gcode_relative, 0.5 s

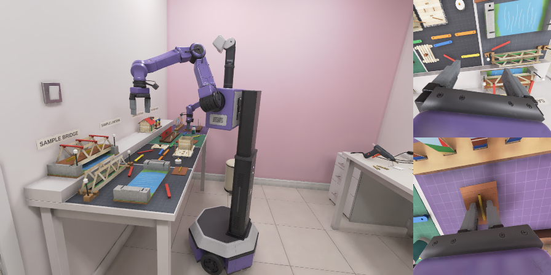R 597 -487 18, 9 4 -99, 34 -94 0, 23. L 377 450 305, 0 0 -100, 0 100 0, 94. Base. Camera -345 1271 449, 37 -89 -25, -92 -39 5

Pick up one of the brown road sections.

T1 G91 G1 X0.1 Y0.1 Z-0.3 A0.0 B0.0 C0.0 S0.0
